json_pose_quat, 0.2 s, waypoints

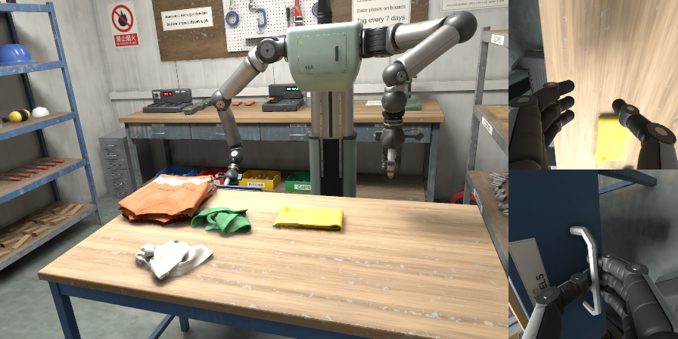R 192 -480 688, 76 -1 -65, -65 1 -76, 0, tips 0 -3 141, 23 1 143, 0 9 146, -23 1 143. L 488 288 974, 0 -1 -100, 100 0 0, 50, tips 0 35 145, 23 -33 147, 0 -33 147, -23 -33 147. Base. Camera 1811 299 1449, -88 -34 -33, -33 94 -8
{"right": {"position": [0.192, -0.480, 0.688], "rotation": [0.294, -0.639, 0.647, -0.295], "gripper": 0.000, "thumb": [0.000, -0.003, 0.141], "index": [0.023, 0.001, 0.143], "middle": [0.000, 0.009, 0.146], "ring": [-0.023, 0.001, 0.143]}, "left": {"position": [0.488, 0.288, 0.974], "rotation": [0.001, 0.706, 0.708, -0.003], "gripper": 0.050, "thumb": [0.000, 0.035, 0.145], "index": [0.023, -0.033, 0.147], "middle": [0.000, -0.033, 0.147], "ring": [-0.023, -0.033, 0.147]}, "base": [0.000, 0.000, 0.000]}

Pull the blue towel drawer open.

{"right": {"position": [0.160, -0.480, 0.688], "rotation": [0.298, -0.638, 0.644, -0.300], "thumb": [0.000, 0.017, 0.129], "index": [0.023, -0.006, 0.140], "middle": [0.000, -0.006, 0.139], "ring": [-0.023, -0.006, 0.140]}, "left": {"position": [0.489, 0.288, 0.974], "rotation": [0.000, 0.703, 0.711, -0.003], "index": [0.023, -0.033, 0.146]}}
